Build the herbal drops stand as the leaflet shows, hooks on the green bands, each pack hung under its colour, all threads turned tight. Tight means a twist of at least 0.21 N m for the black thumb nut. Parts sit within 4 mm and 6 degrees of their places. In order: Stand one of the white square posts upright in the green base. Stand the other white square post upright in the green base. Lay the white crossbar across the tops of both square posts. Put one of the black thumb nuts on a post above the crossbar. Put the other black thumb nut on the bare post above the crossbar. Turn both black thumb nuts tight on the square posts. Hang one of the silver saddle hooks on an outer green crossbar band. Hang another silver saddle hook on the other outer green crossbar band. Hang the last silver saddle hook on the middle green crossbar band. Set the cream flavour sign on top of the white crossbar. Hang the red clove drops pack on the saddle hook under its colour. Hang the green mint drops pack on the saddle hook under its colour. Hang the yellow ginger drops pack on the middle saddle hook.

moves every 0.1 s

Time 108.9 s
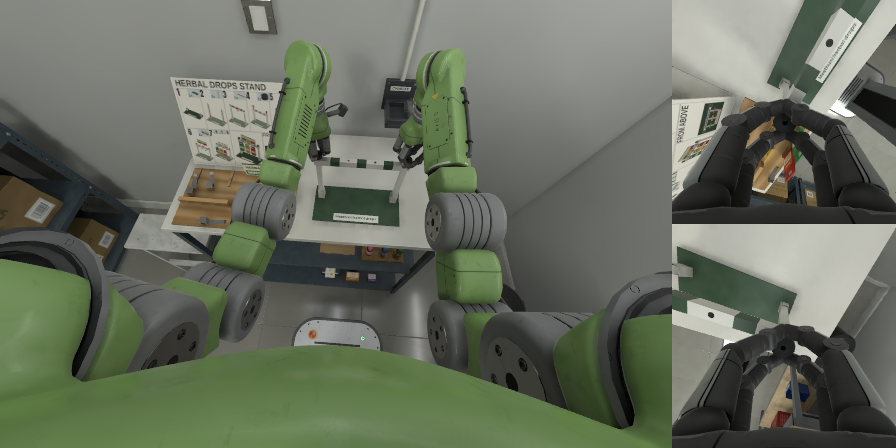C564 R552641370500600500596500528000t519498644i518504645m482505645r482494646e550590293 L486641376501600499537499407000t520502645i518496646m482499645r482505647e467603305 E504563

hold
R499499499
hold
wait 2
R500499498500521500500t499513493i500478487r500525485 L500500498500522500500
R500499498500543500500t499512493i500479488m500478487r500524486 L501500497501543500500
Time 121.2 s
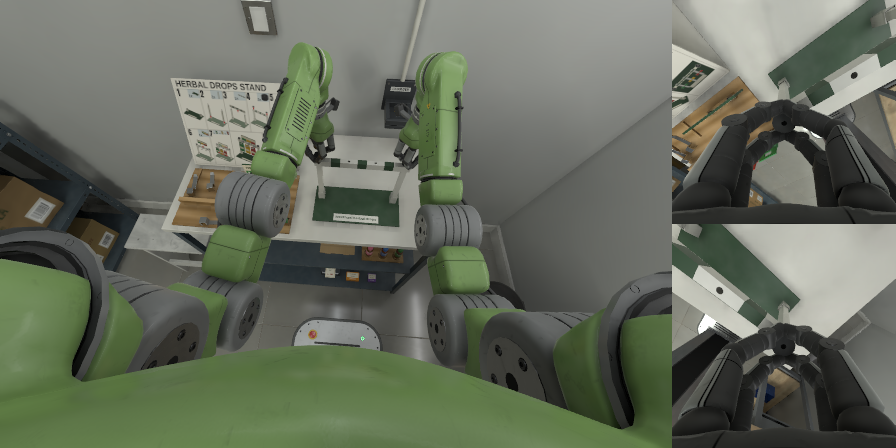C564 R552641369500600500580500561000t519496646i518503646m482504646r482497645e551605296 L487642375500600500576500435000t519502644i518496646m482497644r482504646e466590301 E504563

R499499498500498500500 L499499499500498500500
R499499498500493500500t499512493i500481489m500482490r500516491 L499499498500492500500t499495498i500512494m500508496r500488494
R500499498500475500500t499501497i500495495m500496496r500503497 L500498498500474500500t499504500i500501498m500499499r500499498
R500499498500456500500t499490500i500509500m500509500r500490501e500491500 L500498498500457500500t499512502i500490501m500489502r500510501
R500499498500447500500t499487501i500514501m500513501r500487502 L500499499500447500500t499513502i500487501m500488502r500513501
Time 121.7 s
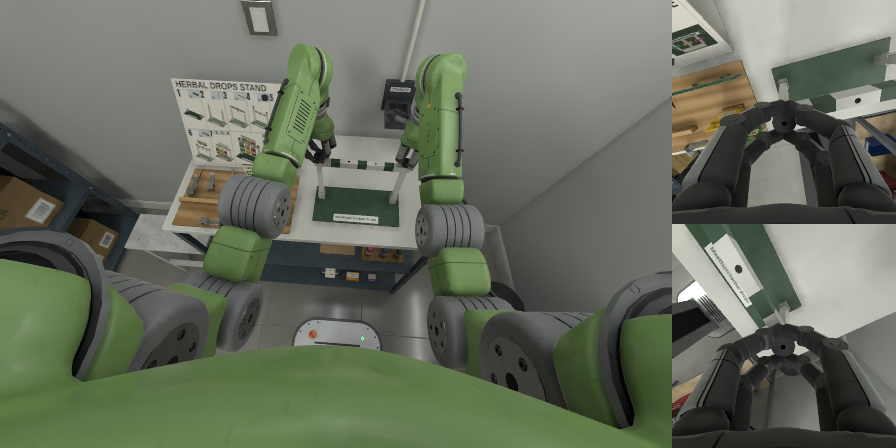C564 R552642369500600500546500589000t519492645i518506645m482506645r482494644e551605295 L487642375501600500597499474000t518509646i518494645m482492645r482506645e466592301 E504563

R499498498500445500500t499487502i500515502m500515502r500485503 L499499498500445500500t500512502i500485502m500487503r500515502
R499499498500445500500i500512501m500512502r500489502 L499500498500445500500t500506501i500489501r500511501
R500499499500445500500t500499501i500506501m500506501r500496501 L500499499500445500500t500501500i500496500m500497500r500504500
R500500499500445500500t500501500i500499500m500500501r500501500 L500500499500445500500i500501500r500499500
R500500499500445500500t500502500m500498500 L500500499499445500500m500501500
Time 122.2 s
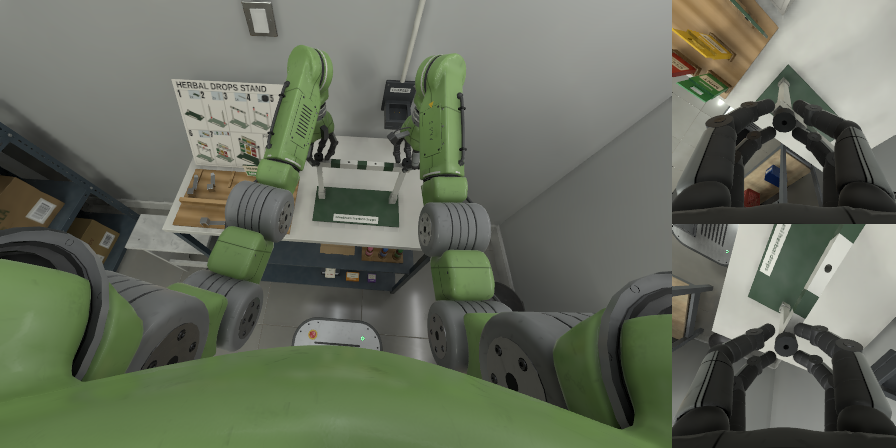C564 R552643369500600500450500587019t518483647i518518647m482518647r482483647e551600294 L487643375501600500574499568018t518517647i518482647m482483646r482518647e466598303 E504563

R499499499500445500500m500497500 L499499499499445500500t500499500m500501500
R500499499500445500500 L499498499500445500500
R500499498500446500500 L499499498500445500500
R500499498500445500500 L500500498500445500500
R499499498500445499500 L500499499500445500500
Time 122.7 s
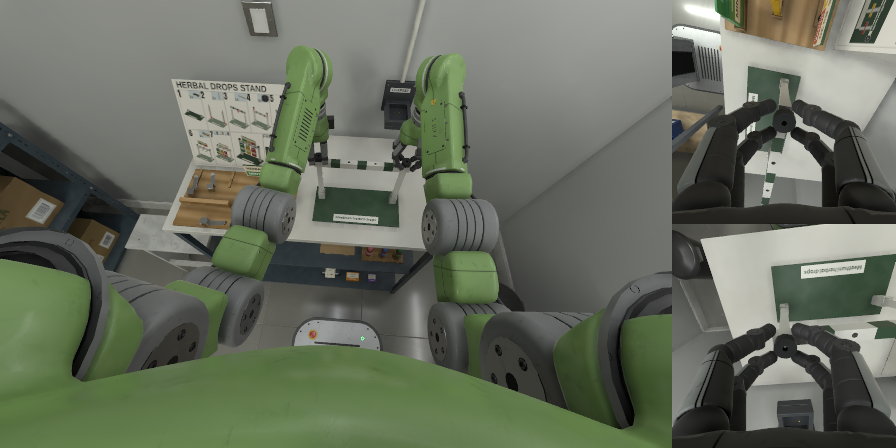C564 R552643369500600500400500505016t518484647i518516647m482516647r482484647e551595293 L487643375501600500483500599016t518516647i518484647m482484647r482516647e467603304 E504563

R499499499500445500500 L500499499499446500500
R500499499500445500500 L499499499499445500500
R500498499500445500500e500495501 L499500498500445500500
R500499499500445500500 L500499498500445500500
R499499498500445500500 L500499498499445500500
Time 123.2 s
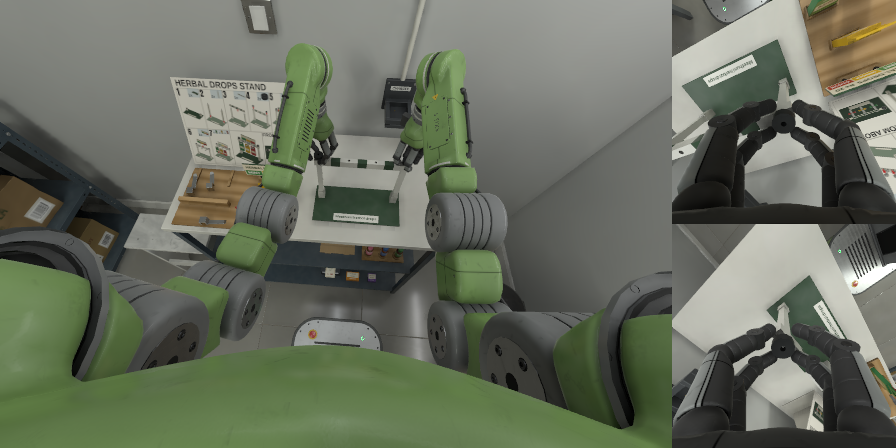C564 R552641369500600500442500419016t518484647i518516647m482516647r482484647e551590293 L487641375501600500408500539016t518516647i518484647m482484647r482516647e467606305 E504563

R500498499501445500500 L500498499499446500500
R500500498500445500500 L499499498500445500500
R500500498500445500500 L499499498500445500500
R499499499500445500500e500513504 L500499499500445500500e499485497
R499499499500445500500 L500499499500445500500
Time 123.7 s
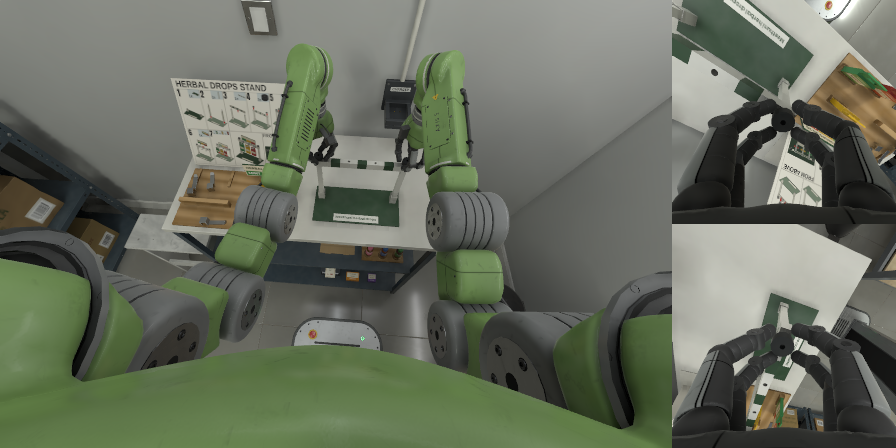C564 R552642369500600500537500407016t518484647i518516647m482516647r482484647e551590292 L487642375500600500417500444016t518516647i518484647m482484647r482516647e467606305 E504563

R500500498500445500500 L500499499500445500500
R500500498500445500500 L499500498500445500500
R500498499501445500500t500503500i500497500m500497500r500503500 L499499499500445500500t500497500i500503500m500503500r500497500
R499499499500445500500t500505500i500495500m500494500r500505500 L499500499500445500500t500495500i500505500m500505500r500495500
R500499498500445500500t500505500i500495500r500505500 L500498499500445500500t500495500i500505500m500505500r500495500
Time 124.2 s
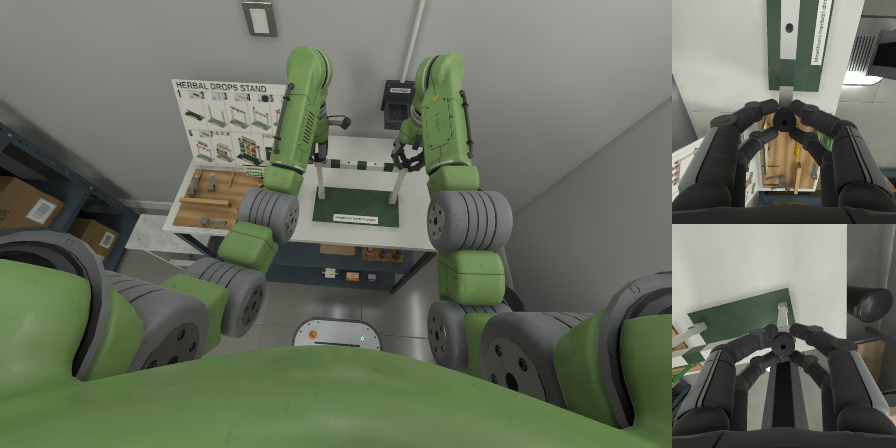C564 R552643369500600500598500480010t518487647i518513647m482513647r482487647e550588292 L487643376500600500502500400010t518513647i518487647m482487647r482513647e467608306 E504563

R499499498500445500500t500505500i500495500m500494500r500505500e501517505 L500499498500445500500t500495500i500506500m500505500r500494500e500490498
R500499498500453500500t500505500i500495500m500494500r500505500e500522505 L500499498500452500500t500494500i500506500m500505500r500494500e499489497
R500500498500490500500t500505500i500495500m500494500r500506500 L500499498501489500500t500499500i500506500m500505500r500494500
R500499499500530500500t500505500i500495500r500506500 L499499498501530500500i500506500m500506500r500494500
R500500499500551500500t500504498i500495498m500494497r500505498 L499499498500551500500t500495498i500506497m500506497r500494497
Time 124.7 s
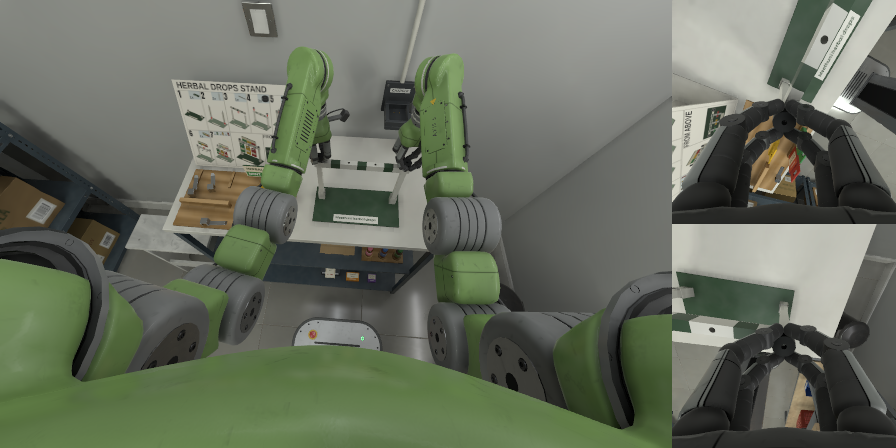C564 R552643369500600500600500499000t519493648i518508647m482508648r482493647e550594293 L487643375500600500521500402000t518509647i518493648m482493647r482507648e467605304 E504563

R499499499500555500500t500511495i500486493m500484492r500514493 L499499499500555500500t500488495i500515492m500514493r500485492
R500499499501555500500t500517491i500477487m500475486r500523487 L500500499500555500500t500482491i500523486m500522487r500477486
R500499499501555500500t500519490i500475486m500473485r500525486 L500499499500556500500t500483491i500524486m500523487r500475486
R500499498500556500500 L499498498500556500500
R499498498500556500500r500521488 L499498498501555500500m500518489r500479488
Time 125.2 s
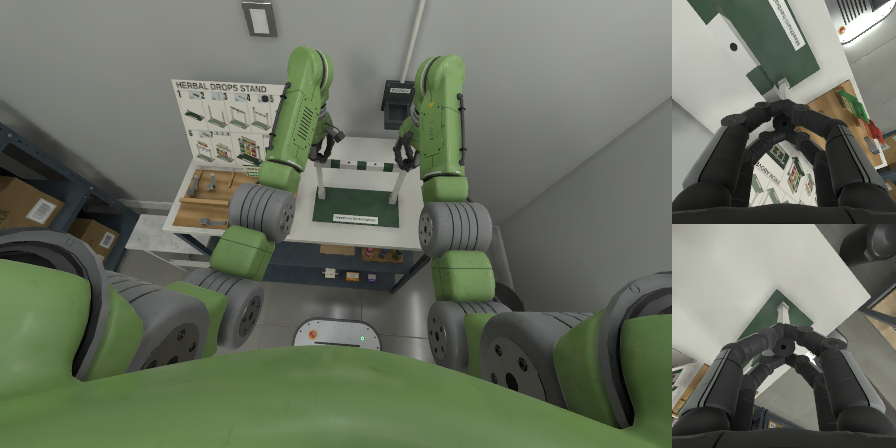C564 R552643369500600500552500415000t520496646i518503645m482503646r482497645e551599294 L487643375500600500428500430000t519503644i518497645m482498644r482504646e467600303 E504563

R499498498500555500500i500479488 L499498498501555500500t499487493i500521488
R500498498500555500500 L500498498500556500500
R500499499500555500500 L500498499500556500500
R500499499500556500500 L500499499500555500500
R500499498500556500500 L499499499500555500500
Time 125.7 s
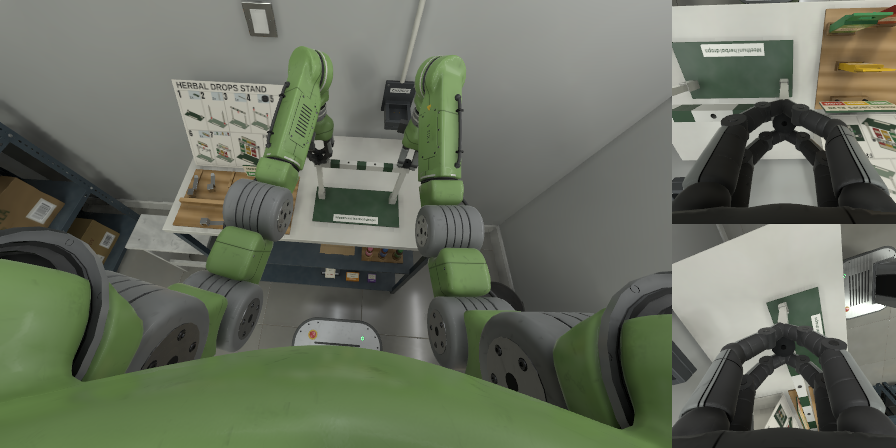C564 R552643369500600500456500410000t520496646i518503645m482503646r482497645e551605295 L487643375500600500403500523000t519502644i518496645m482498644r482504646e466596302 E504563

R500499498500555499500 L499498498500555500500
R500499498500555499500 L499498498501556500500
R499499498500555500500 L500498498501556500500
R499499498500556500500 L500499498500555500500e500498502
R500498499500555500500 L500499499500555500500
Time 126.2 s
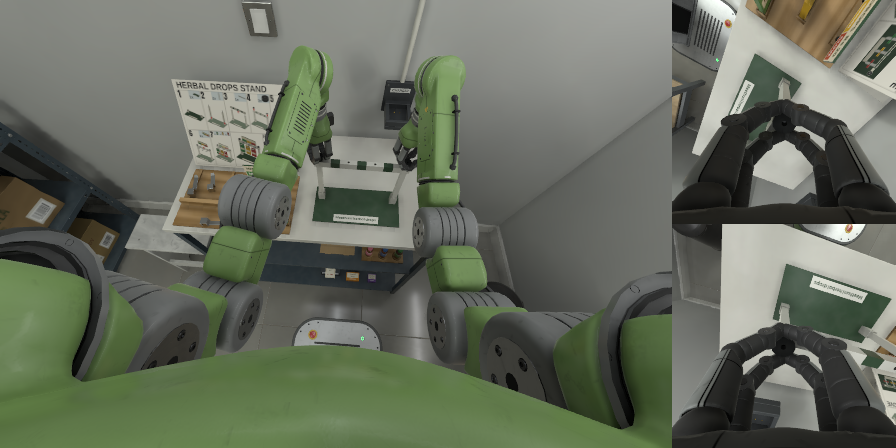C564 R552643369500600500401500489000t520496646i518503645m482504646r482497645e551608297 L487643375500600500467500594000t519502644i518496646m482498644r482504646e466592301 E504563

R500499499500555500500 L499499499500556500500r500478487e500501503
R500499498500555500500 L499498499501556499500e500502502
R499499498500556500500 L499498498501555499500
R499499498500556500500 L500498498501555500500e500500502
R500499498500555500500 L500499498500555500500
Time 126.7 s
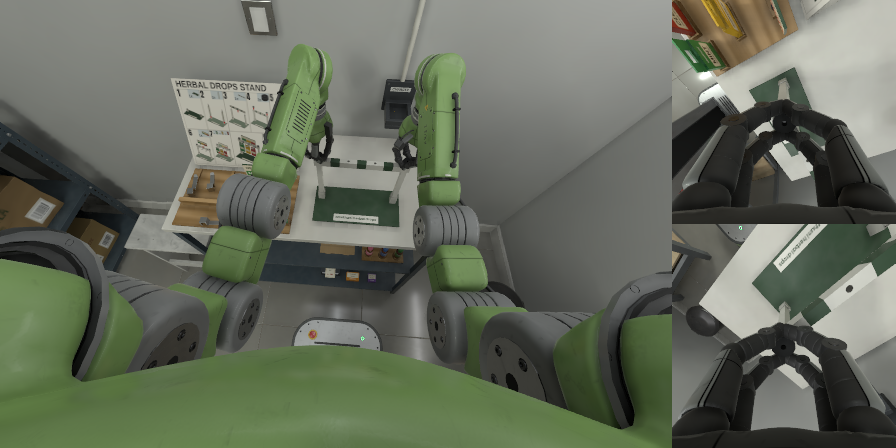C564 R552642369501600500437500578000t520496646i518503645m482504646r482497645e551607297 L487642375500600500562500579000t519502644i518496646m482498644r482504646e466591301 E504563

R500499498500555500500 L500499498500556500500e501500503
R500499498501556500500e500498502 L499498499501556500500e500501503
R500499498501556500500 L499499499501555500500
R500499498501555500500e500501502 L500498498500555500500e500500503
R500499498500555500500 L500499498500556500500
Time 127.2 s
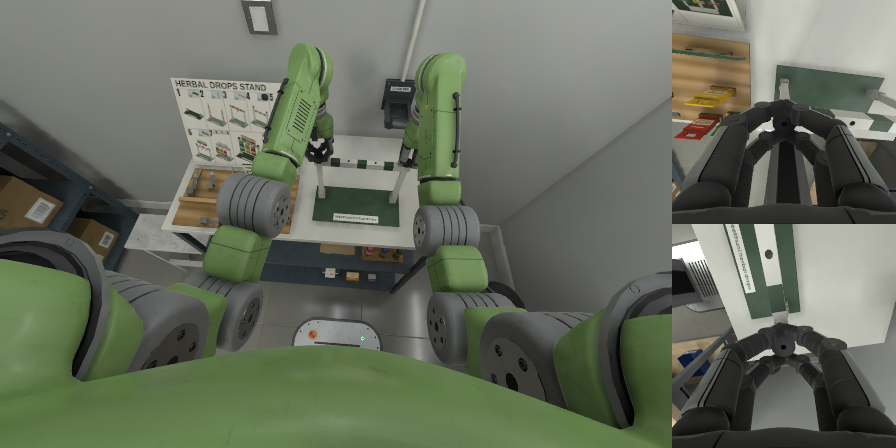C564 R552642369501600500531500595000t520496646i518503645m482504646r482497645e551607297 L487642375500600500600500490000t519502644i518496646m482498644r482504646e466591301 E504563

R499499498500556501500e500498503 L500499499500556500500e500500503
R500499499500552500500 L499498499500552500500
R500499499501533500500 L499498498500533500500
R500499498501513500500 L500498498500513500500
L500499498
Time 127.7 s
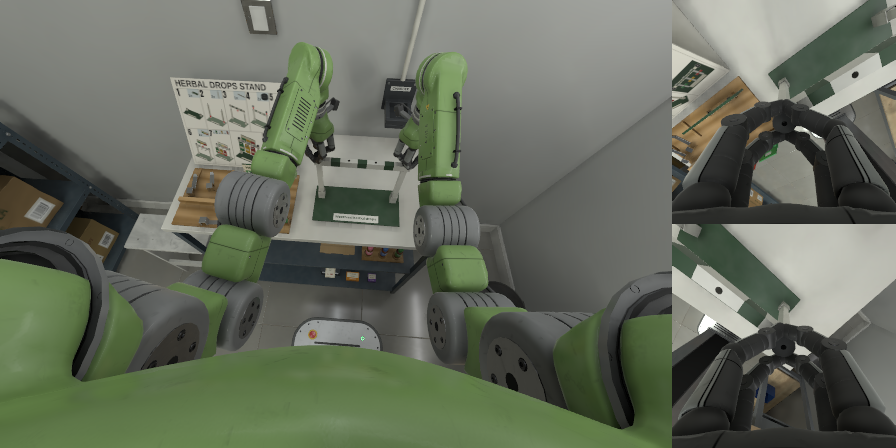C564 R552642369500600500580500560000t520496646i518503645m482504646r482497645e551607297 L487642375500600500576500435000t519502644i518496646m482498644r482504646e466589301 E504563

hold
hold
hold
R499499499500498500500t499515492 L499499499500498500500m500518490
R499499499500492500500t499509495i500487493m500484491r500513493 L499499499500492500500t499494496i500514492m500511494r500486492
R500499498500475500500t499497499i500501499m500500498r500498499 L500499498500474500500t499505500i500499498m500497499r500500498
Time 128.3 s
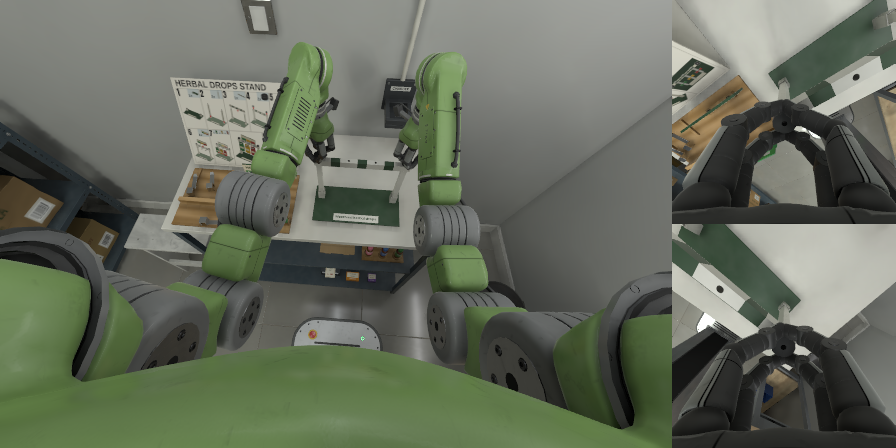C564 R552642369500600500577500564000t520497646i518503645m482503646r482497645e551607297 L487642375500600500579500439000t519502644i518496645m482498644r482504646e466590301 E504563

R500499498500457500500t499488501i500511501m500511500r500488501 L500498498500456500500t499513502i500489501m500487502r500510501
R500498498500447500500t499487501i500514501m500514501r500487501 L500498498500447500500t499514503i500486502m500486503r500513502
R500498498500445500500t499487502i500514502m500515502r500487502 L499498498500445500500t499513503i500485503m500486503r500514502
R500499498500445500500t499495500i500510501m500512501r500493501 L499500498500445500500t500505501i500489502m500490502r500510501
R499499499500445500500t500499500i500503501m500504501r500498501 L499500499500445500500t500500499i500496500m500497500r500503500
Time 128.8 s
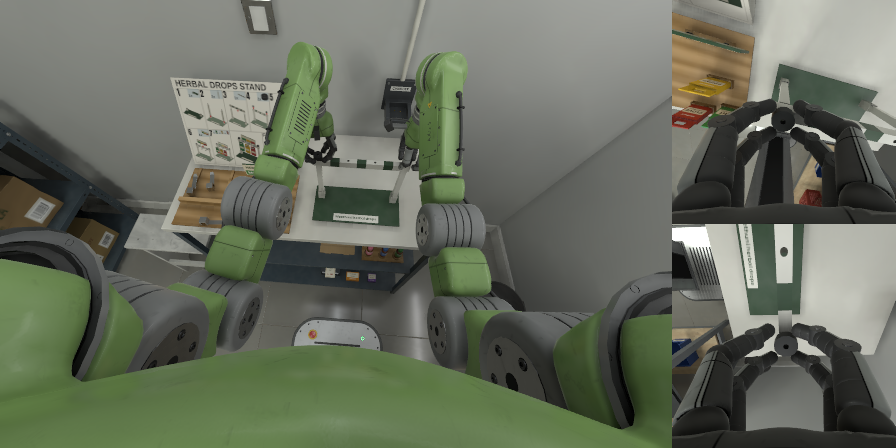C564 R552641369500600500498500600020t518482647i518518646m482517647r482483646e551603296 L487641375500600500597500524020t518518647i518482647m482482647r482517647e466595302 E504563

R499499499500445500500t500502500i500499500m500499500 L500500499500445500500i500501500m500501500r500499500
R500499499500445500500i500497500r500501500 L500499499500445500500t500498500
R500499499500445500500 L500499499500445500500i500503500m500503500
R500499499500445500500 L500499499500446500500
R500499498500445500500m500499500 L500499498499446500500
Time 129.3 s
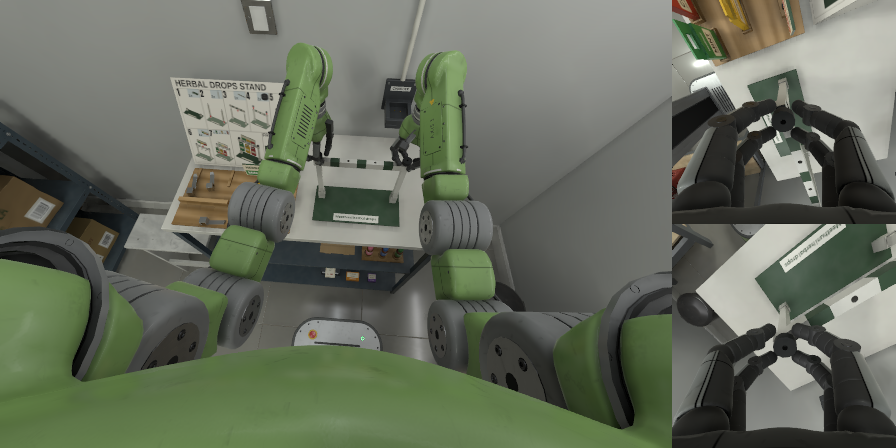C564 R552641369500600500415500552016t518484647i518516646m482517647r482484647e551598294 L487641376501600500532499595016t518516647i518484647m482484647r482516647e467600303 E504563

R500499498500445500500e500495500 L499499498499445500500e501503503
R500499498500445500500e500500502 L499499499500445500500e500499502
R499500499500445500500e500502503 L499499499500445500500e500498501
R499499499501445500500 L500500498500445500500
R500499499501445500500e500498500 L500500499499445500500e501500502
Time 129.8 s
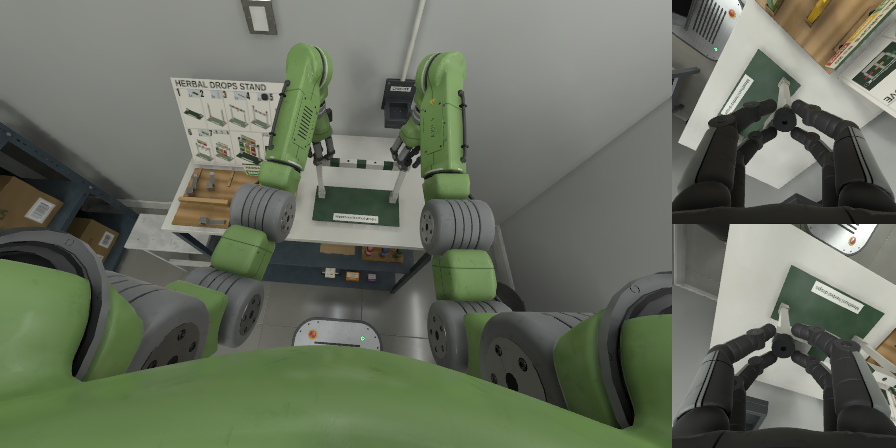C564 R552642369500600500410500456016t518484647i518516646m482516647r482484647e551597294 L487642375501600500438500578015t518516647i518484647m482484647r482516647e467602304 E504563

R500499498500445500500e500501501 L500499499499445500500e500497502
R500499498500445499500e500503503 L499498499500445500500e500497502
R500499499500445500500e499503502 L499499498500445500500e500500501
R499499499500445500500e501501504 L500499498500445500500e500500502
R499499499500445500500e500501503 L500500499500445500500e500499502
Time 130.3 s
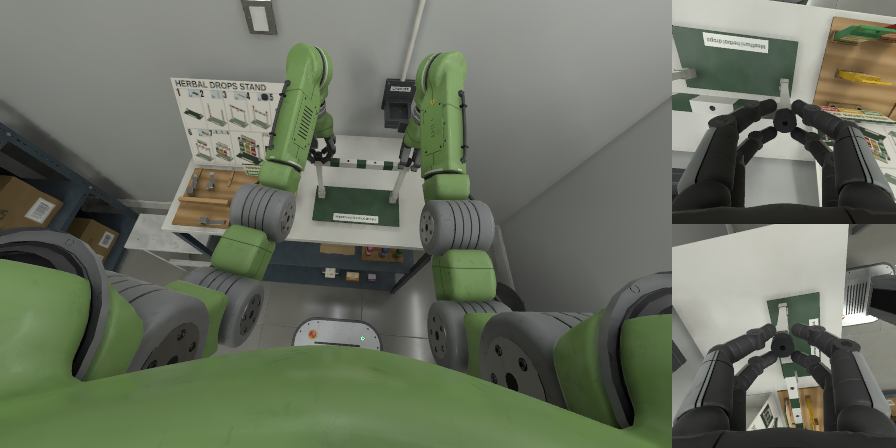C564 R552641369500600500488500401016t518484647i518516646m482516647r482484647e551598294 L487641375500600500400500490015t518516647i518484647m482484647r482516647e467601304 E504563

R499499498500445500500 L500499499500445500500
R500499498500445500500e500497501 L499499498500445500500e500501503
R500500498500445500500e500500502 L499499498500445500500e500499502
R500499499500445500500e500502502 L499499499500445500500e500498502
R500499499501445500500t500503500i500498500m500497500r500503500 L500499499500445500500t500497500i500503500m500504500r500497500e500500502
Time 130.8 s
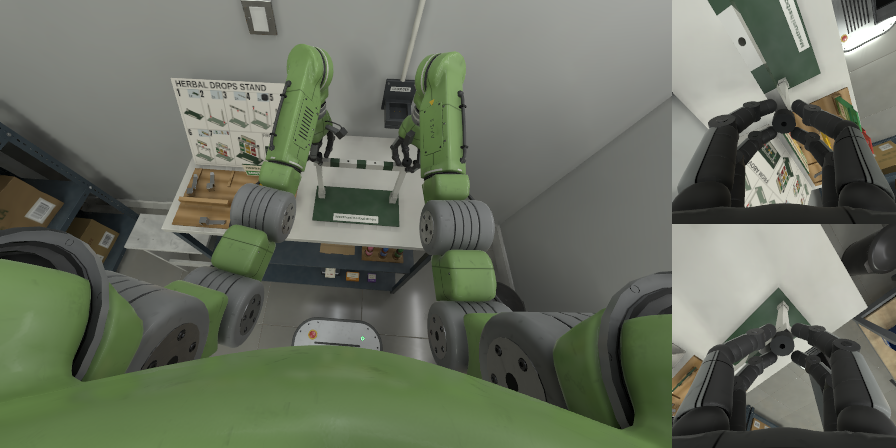C564 R552642369500600500577500436016t518484647i518516646m482516647r482484647e551598294 L487642375500600500454500411015t518516647i518484647m482484647r482516647e467602304 E504563

R500499499500445500500t500505500i500495500m500495500r500505500e500498500 L500499499500445499500t500495500i500505500m500506500r500495500e500500502
R500499498500445500500t500505500m500495500 L500499498500445499500t500494500i500505500
R499499498500445500500t500505500i500495500m500495500r500505500 L499500498500445500500t500494500i500505500m500506500r500495500
R500499499500452500500t500505500i500495500m500495500r500505500 L499499499500452500500t500495500i500505500m500506500r500495500
R500499499500489500500t500505500i500495500m500495500r500505500 L500499498500489500500t500494500i500505500m500506500r500495500
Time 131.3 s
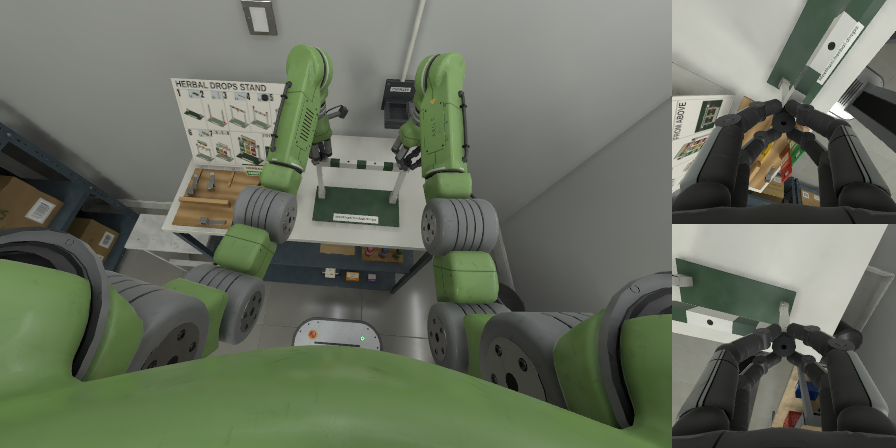C564 R552642369500600500596500526004t518491647i518510647m482510647r482490647e550595293 L487642376501600500547500412002t518508647i518490647m482491647r482510647e467605305 E504563

R500499499500530500500t500505500i500495500m500495500r500505500 L500499498500530500500i500505500m500505499r500495500
R500500498500552500500i500495500m500495500r500505500 L500500498500551500500t500498499i500503499r500498499
R500500498500556500500t500507497i500491496m500490496r500509496 L499500499500556500500t500491496i500513494m500513494r500488495
R499500498500556500500t500514492i500481490m500480489r500519490 L499499499500556500500t500487493i500520490m500519490r500481491
R499500499500555500500t500519490i500475486m500474485r500525486 L499499499501555500500t500482490i500527485m500526485r500474486
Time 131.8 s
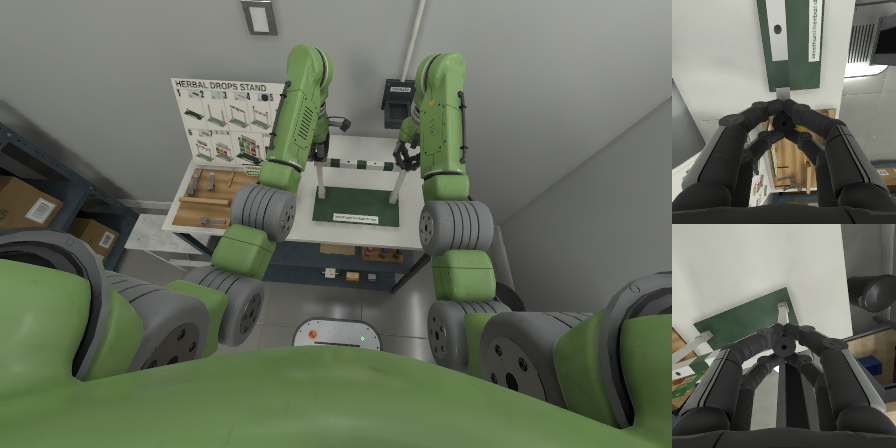C564 R552642369500600500587500451000t519494647i518506646m482506647r482495646e551599294 L487642375500600499471500404000t519504647i518493647m482496647r482507646e467601304 E504563

R500499499500555500500t500519490m500474485r500524486 L500499499501555500500
R500499498500555500500i500477487 L500498498500556500500i500523487r500477487
R500498498501556499500r500521488 L499499498500556500500i500524486
R499498498500556499500 L499499498501555500500
R499498499500555500500 L499498498501555500500
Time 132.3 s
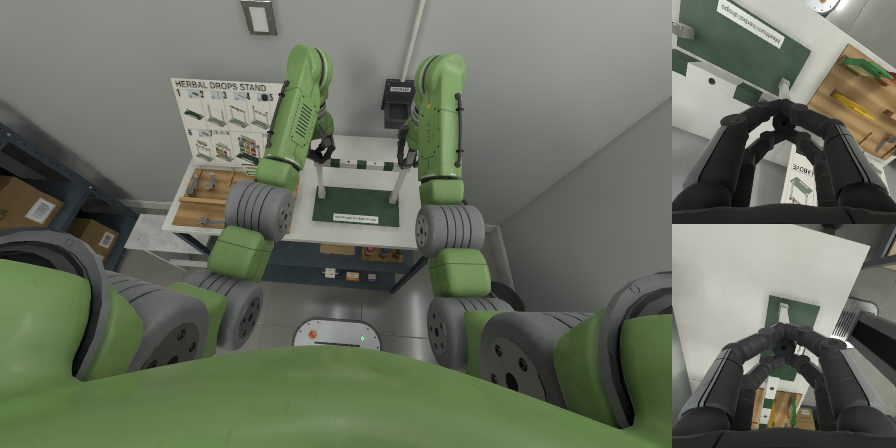C564 R552642369500600500515500401000t520496646i518504645m482504646r482498645e550604295 L487642375500600500407500464000t520501645i518494646m482499645r482506646e466597302 E504563

R500499499500555500500 L500499498500556500500
R500499499500555500500 L500499499500556500500
R500499498500556500500 L500499499500555500500
R500498498500556500500 L499499499501555500500
R500499498500555500500 L499499498501556500500e500495501
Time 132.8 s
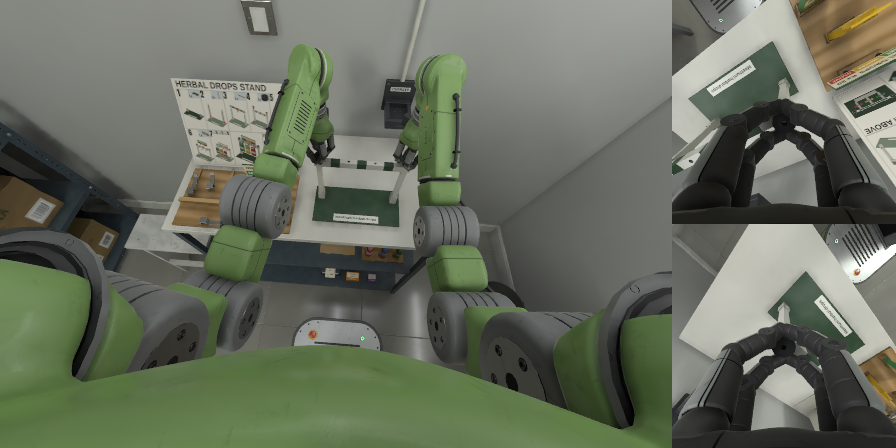C564 R552642369500600500424500435000t520496646i518504645m482504646r482498645e551608297 L487642375500600500419501559000t520501645i518494646m482499645r482506646e466592301 E504563

R499499498500555500500 L499499498500556500500e500499502
R499498498500556500500 L500499498500555500500
R499499499500556500500 L500499499501555500500e500499502
R500499499500555500500 L499499499501556500500e500502502
R500499498500555500500 L499499498500556500500
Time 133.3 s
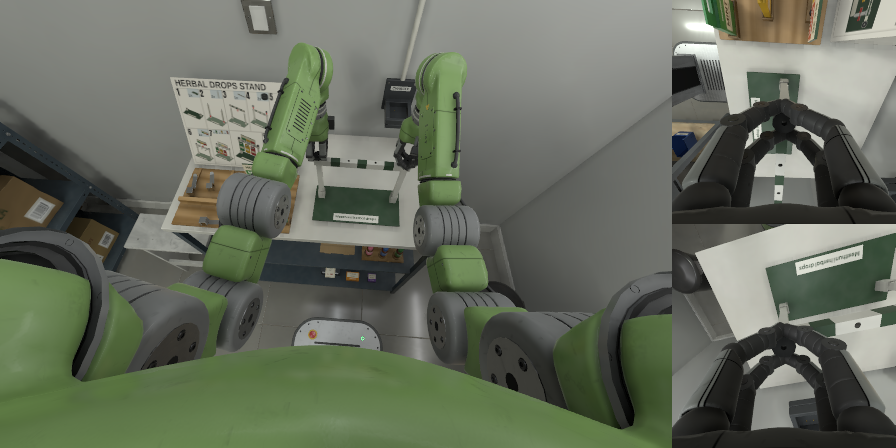C564 R552642369500600500404500528000t520497646i518504645m482504646r482498645e551607297 L487642375500600500506500600000t520501645i518494647m482499645r482506646e466591301 E504563

R500499498500556500500 L499499498500556500500e500500503
R499499498500556500500 L500499499500555500500e500502502
R499499498500555500500 L500499499501555499500
R500499499500555500500 L500499499500556499500
R500499499500556500500 L499499498500556500500
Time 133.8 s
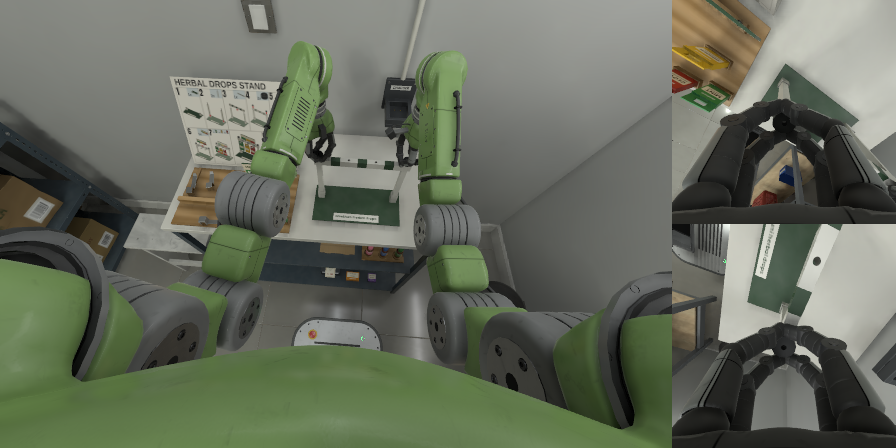C564 R552641369500600500482500598000t520497646i518504645m482504646r482498645e551606297 L487641375501600500592500539000t520501645i518494647m482499645r482506646e466589301 E504563

R500499498500556500500 L499499498501555500500
R500499498501555500500e501488497 L500499498501555500500e501510503
R500499498501555500500e500488496 L500499499500556500500e501514505
R499499498501552500500 L500499498500552500500
R499499498500534500500 L499499498500533500500
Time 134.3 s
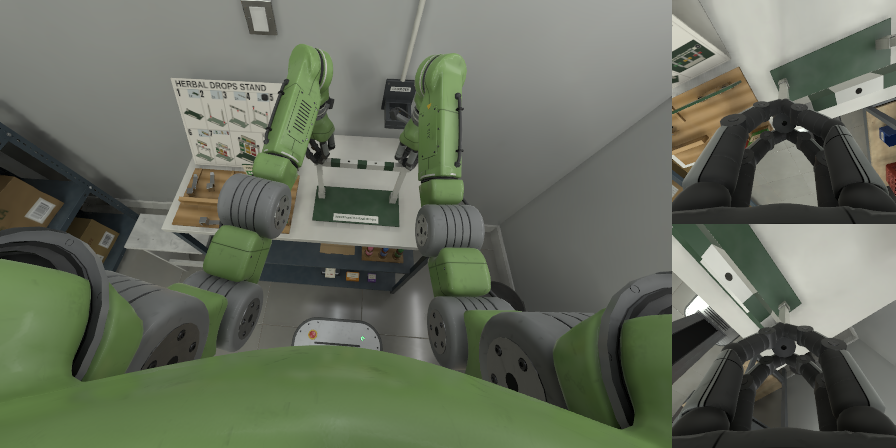C564 R552642369500600500572500570000t520497646i518504645m482504646r482498645e551605296 L487642375500600500583500445000t520501645i518494647m482499645r482506647e466591301 E504563

R500499499500514500500 L499499499500513500500
hold
hold
R500499498500497500500t499516492m500477487r500520488 L500499498500498500500i500524486m500521487
R499499498500492500500t499509494i500486492m500485491r500513492 L500499498500492500500t499493496i500517491m500513492r500484491
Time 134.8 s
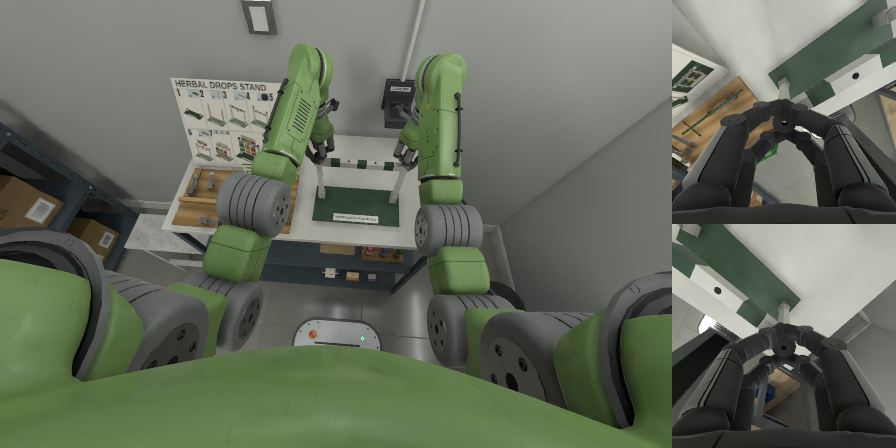C564 R552642369500600500579500561000t520497646i518504645m482504646r482498645e551605296 L487642375500600500577500436000t520501645i518494646m482499645r482506646e466590301 E504563

R499499498500475500500t499497499i500501498m500500498r500498499 L500499498500474500500t499505500i500502497m500497499r500499497
R500499498500456500500t499488501i500511501m500511501r500488502 L499499499500456500500t499514502i500491500m500486501r500509500
R500498499500446500500t499486502i500513502m500514502r500486502 L499499499500447500500t499515502i500487501m500484502r500512501
R500498499500445500500t499487502i500513502m500515502r500486502 L499498498500445500500t499514502i500486502m500484502r500513502
R499499498500445500500t499495500i500509501m500511501r500493501 L500499498500445500500t499506500i500489501m500491501r500510501
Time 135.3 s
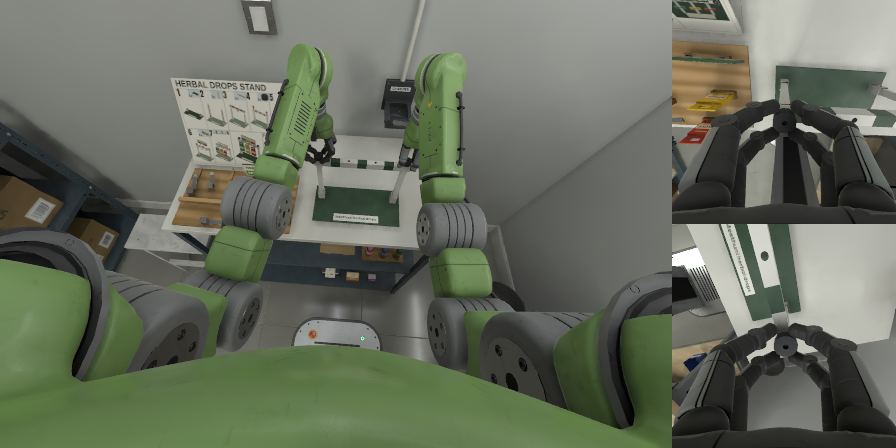C564 R552642369500600500517500598015t519484647i518515646m482514647r482485647e551602295 L487642375500600500600500505015t519516647i518485646m482485646r482515646e466595302 E504563

R500499498500445500500t499500500i500503500m500504500r500498500 L500500499500445500500t500501500i500497500m500498500r500503500
R500499499500445500500t500502500i500499500m500499500r500501500 L500500499500445500500t500498500i500501500m500502500r500499500
R500499499500445500500m500497500 L500499499500445500500i500503500r500497500
R499500499500445500500i500498500 L500499499500445500500
R499499499500446500500 L500499498499446500500
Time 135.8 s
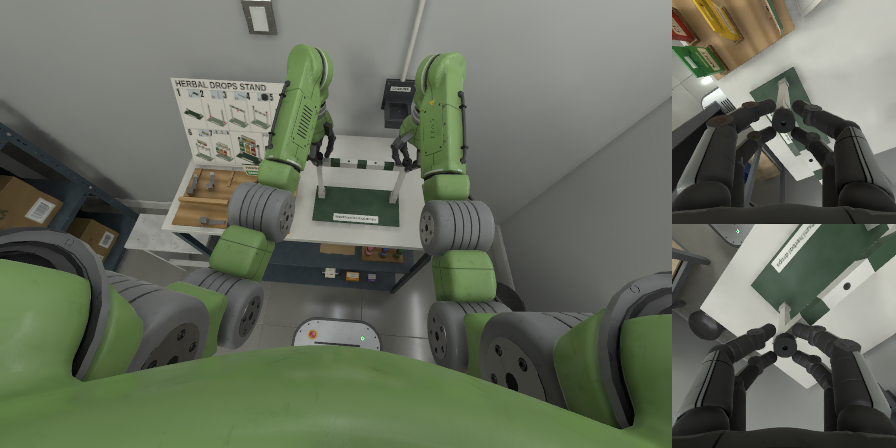C564 R552642369500600500426500568017t518484647i518517647m482517647r482484647e551597294 L487642376500600500550499587017t518516647i518483646m482484647r482517647e467600303 E504563

R500499498500446500500e500495501 L499500498499446500500e501504504
R500499498500445500500 L499499498500445500500
R500500498500445500500e500498501 L499499499500445500500e500501502
R500499499500445500500e500501502 L500499499500445500500e500498502
R500499499500445500500 L500499499500445500500
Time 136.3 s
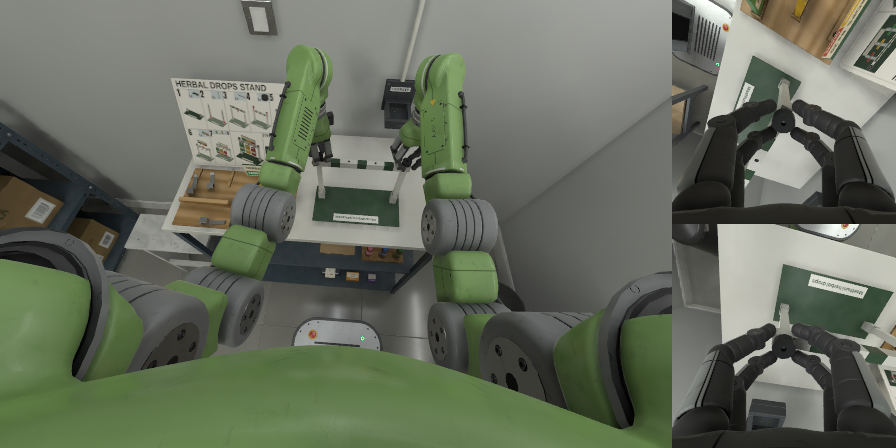C564 R552642369500600500403500475016t519484647i518516647m482516647r482484647e551596293 L487642376501600500455500589016t518516647i518484646m482484647r482516647e467602304 E504563

R500499499500445500500e500498502 L500499498500445500500e501500502
R499499499500445500500e500500502 L500499498500445500500e500497502
R499499498501445500500e500502502 L499500498499445500500e500497502
R499499498500445500500e500503500 L499500498499445500500e500500503
R500499499500445500500e500502503 L499499499500445500500e500500502
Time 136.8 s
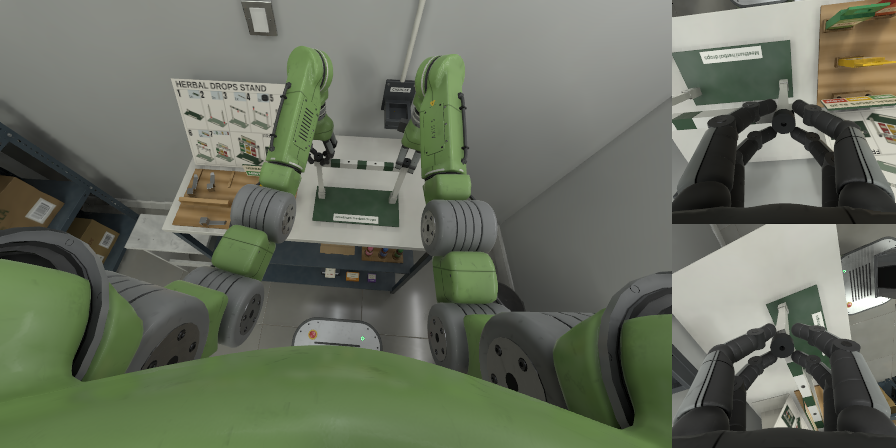C564 R552643369500600500468500405016t519484647i518516647m482516647r482484647e551596293 L487643375500600500401500510016t518516647i518484646m482484647r482516647e467602304 E504563

R500499499500445500500 L500499499500445500500
R500499499500445500500e500497501 L500499499500445500500e500501502
R500499498500445500500e500500502 L500499499500445500500e500499501
R499499498500445500500e500502502 L500499498500445500500e500498501
R500500498500445500500e500502502 L499499498500445500500e500499501
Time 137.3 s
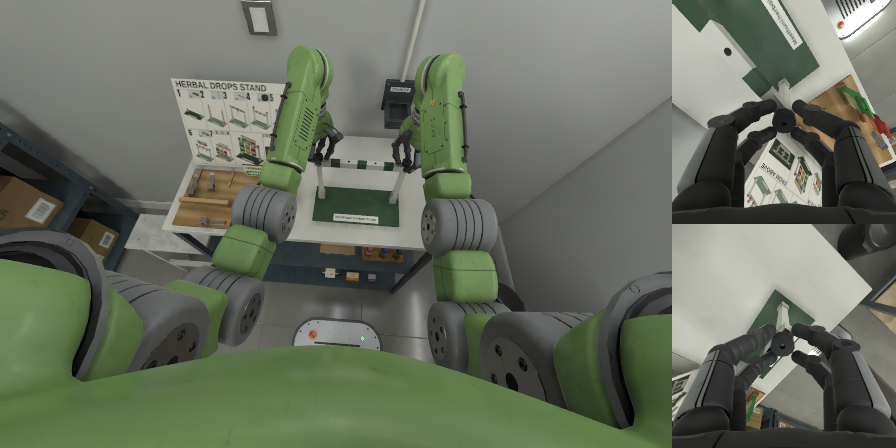C564 R552643369500600499562500422016t519484647i518516647m482516647r482484647e550596293 L487643375500600500437500422016t518516647i518484646m482484647r482516647e467602304 E504563

R500499499501445500500t500504500i500497500m500497500r500503500e500502502 L499499499500445500500t500497500i500502500m500503500r500497500e500500502
R500499499501445500500t500506500i500495500m500495500r500505500e500502501 L499500499500445500500t500495500i500505500m500505500r500495500e500501502
R500499499500445500500i500495500m500495500r500505500 L500499499500445500500t500495500m500505500
R500499499500445500500t500506500i500495500m500495500r500505500 L500499498500445500500t500495500i500505500m500505500r500495500
R499499499500452500500t500506500i500495500m500495500r500505500 L500499498500452500500t500495500i500505500m500505500r500495500
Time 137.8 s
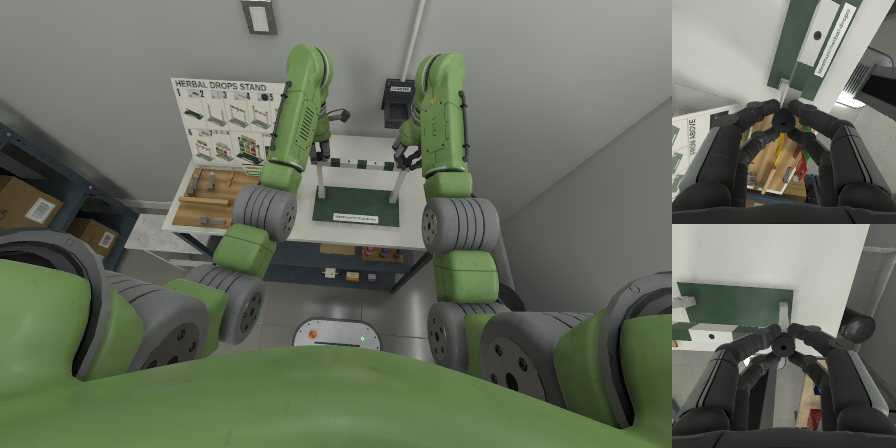C564 R552642369500600500600500510005t519490647i518512647m482512647r482488647e551594293 L487642375500600500532500405006t518511647i518488647m482489647r482511647e467604305 E504563

R499500498500489500500t500506500i500495500m500495500r500505500 L499499498500489500500t500495500i500505500m500505500r500495500
R500499498500530500500i500495500m500494500r500506500 L499499499501530500500t500495500i500505500m500505500r500495500
R500499498500551500500t500504498i500495498m500494498r500505498 L499499499501551500500t500498500i500503500m500503500r500497500
R500499499500555500500t500511494i500485493m500485493r500514493 L500499498500555500500t500493496i500510495m500510495r500489495
R500499499500556500500t500516492i500479489m500479489r500520489 L500499498500556500500t500486493i500520490m500519490r500480490
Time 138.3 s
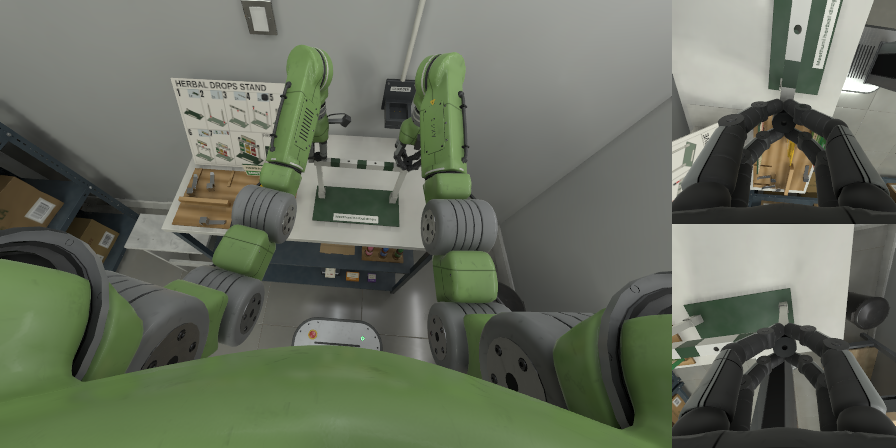C564 R552642369500600500595500470000t519495647i518507647m482507647r482494646e551597294 L487642375500600500491500400000t519506647i518492647m482494647r482508647e467603304 E504563

R500499499500556500500t500519490i500475486m500474485r500524486 L500499499500556500500t500482490i500526485m500525485r500474485
R499499498500556500500m500475486 L499499499500556500500i500525486m500524486
R499498498500555500500m500478487r500520489 L499499498500555500500m500523487
R499498498500555500500 L499498498500555500500t499487493
R500498498500555500500 L500499498501556500500t499489494i500521489m500520489r500478488
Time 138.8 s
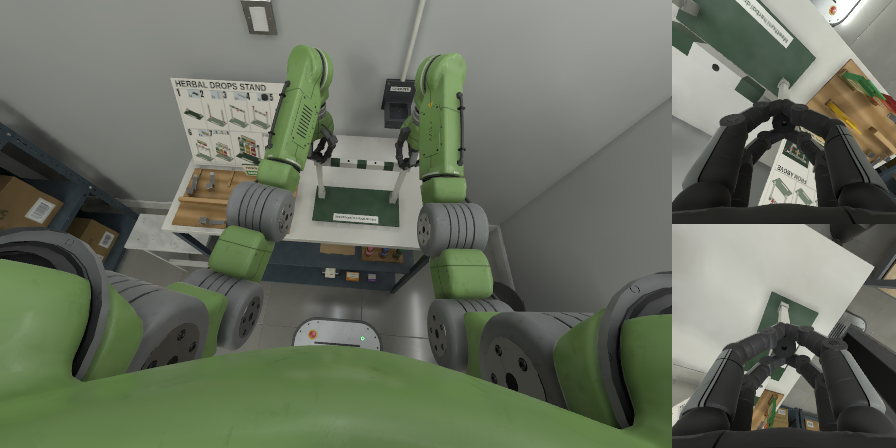C564 R552642369500600500525500403000t520497646i518504646m482504646r482498645e551602295 L487642375500600500411500454000t519501645i518494646m482496646r482506646e466598303 E504563

R500499499500556499500 L500499499501556499500t499487493i500523487m500523487r500476486
R500499498500556499500m500479488r500519489 L499499499500555500500
R499499498500555500500m500478487r500520488 L499499499500555500500
R499498499500555500500 L500499498500555500500
R500498499500555500500 L499499498500556500500
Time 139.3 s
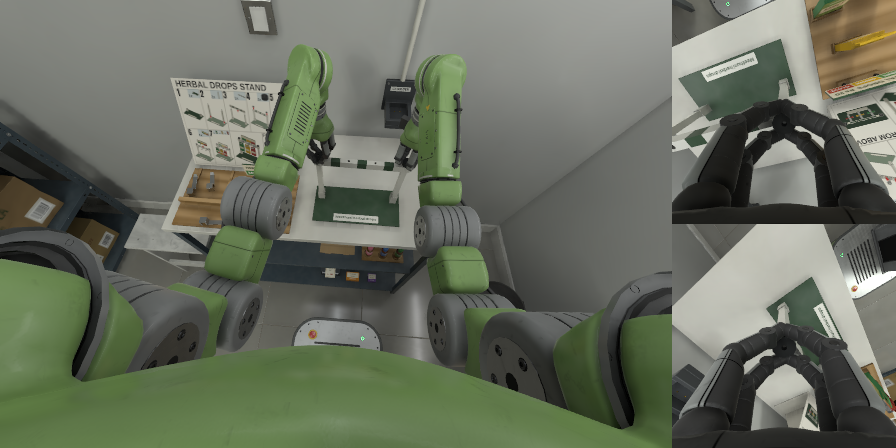C564 R552642369500600500432500427000t520497646i518504646m482504646r482498645e551607296 L487642375501600500414501550000t519501645i518495646m482496646r482506646e466594302 E504563

R500499498500555500500 L499499498501556500500
R500499498500555500500 L499499498501555500500e500498501
R499499498500556500500 L500499498500555500500
R499498498500556500500 L500499499500556500500e501500503
R499498499500555500500 L499499499501556500500t499490494i500520489m500519489r500478488e500502503
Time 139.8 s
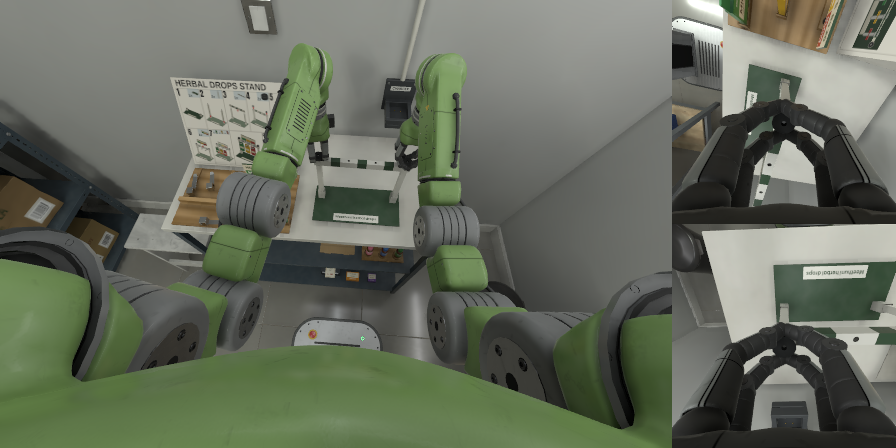C564 R552642369500600500402500519000t520497646i518504646m482504646r482498645e551607297 L487642375500600500496500600000t519501645i518494646m482499644r482506646e466591302 E504563

R500499499500555500500 L499499499501556500500t499492496i500517491m500512493r500482491
R500499498500556500500 L499499498500555500500e500500502
R499499498500556500500 L499499498500555500500r500482491
R499499498500556500500 L499499499500556500500t499491495i500521489m500514492r500479489
R499498499500555500500 L499500499500556500500t499490494i500524487m500516491r500476487
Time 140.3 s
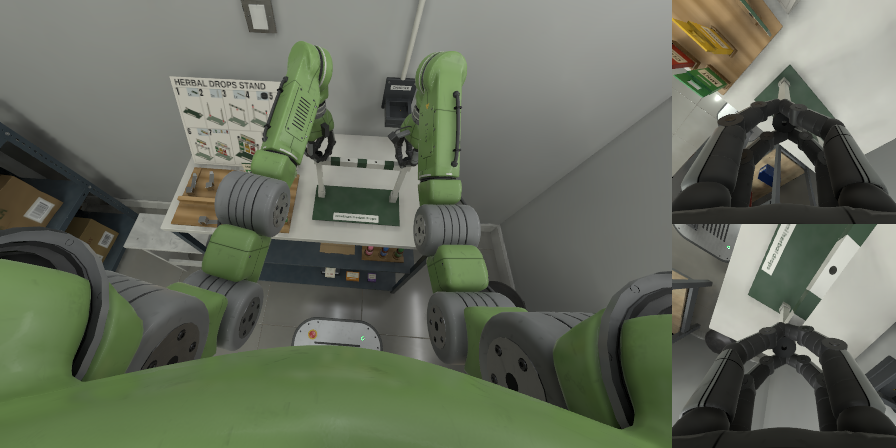C564 R552641369500600500463500593000t520497646i518504646m482504646r482498645e550606297 L487641375500600500582500557000t520500644i518491647m482500644r482508647e466589301 E504563

R500499499500555500500 L499500498501556500500t499489493i500527485m500518489r500473485
R500499499501556500500e501486497 L500500498501556500500e501511503
R499499498501556500500 L501499498500556499500
R500499498501556500500e500497500 L500499498500556500500e500507503
R500500499501553500500t501522488i500483489 L500500498500553500500t498491495
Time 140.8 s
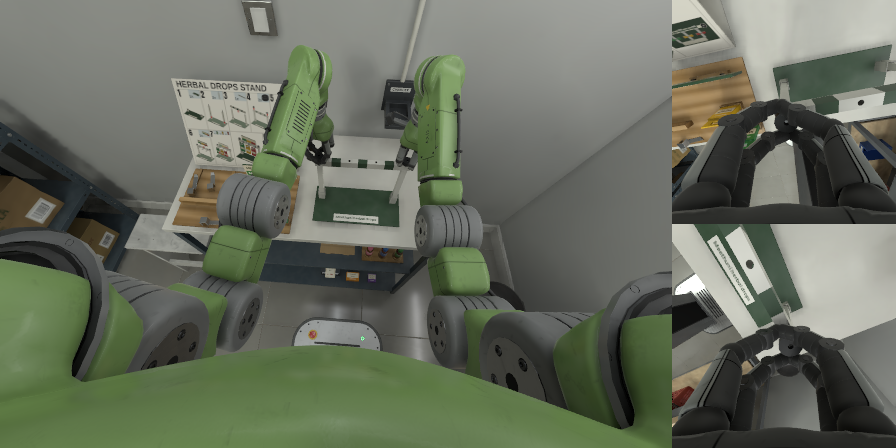C564 R552643369500600499557501582000t516491648i518499643m482507647r482500644e551605296 L487642376500600500592500462000t520497642i518491647m482501643r482509648e466592302 E504563

R502500501501535500500i500484490r500517490 L501501498500534500500
R504501502501515500500 L502501499500514500500
R505501502
Rm500474485
R504501501
